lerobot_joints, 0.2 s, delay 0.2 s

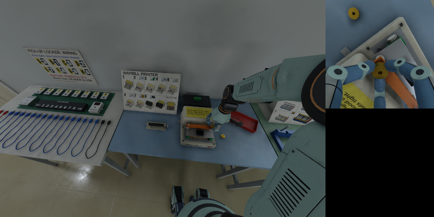R joints 7 14 116 2 40 -121, 399 -50 130, -1 0 -100, -39 92 1, 19, tips 0 -17 146, 15 9 147, -16 9 147. Torso joints 250. Base. Camera 49 217 692, 63 6 -78, 9 -100 0
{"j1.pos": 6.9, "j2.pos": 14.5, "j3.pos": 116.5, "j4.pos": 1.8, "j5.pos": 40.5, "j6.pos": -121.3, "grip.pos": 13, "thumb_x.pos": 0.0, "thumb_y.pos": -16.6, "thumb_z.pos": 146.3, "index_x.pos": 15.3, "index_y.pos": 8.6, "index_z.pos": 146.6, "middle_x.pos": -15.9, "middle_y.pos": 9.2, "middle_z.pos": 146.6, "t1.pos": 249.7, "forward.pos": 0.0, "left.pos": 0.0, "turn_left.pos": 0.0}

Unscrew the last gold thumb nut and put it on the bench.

{"j1.pos": 6.7, "j2.pos": 14.3, "j3.pos": 116.5, "j4.pos": 1.7, "j5.pos": 40.4, "j6.pos": -165.8, "grip.pos": 3, "thumb_x.pos": 0.0, "thumb_y.pos": -5.5, "thumb_z.pos": 141.3, "index_x.pos": 0.4, "index_y.pos": 3.2, "index_z.pos": 138.9, "middle_x.pos": -0.7, "middle_y.pos": 1.1, "middle_z.pos": 138.4, "t1.pos": 249.8, "forward.pos": -0.2, "left.pos": -0.1, "turn_left.pos": 0.0}
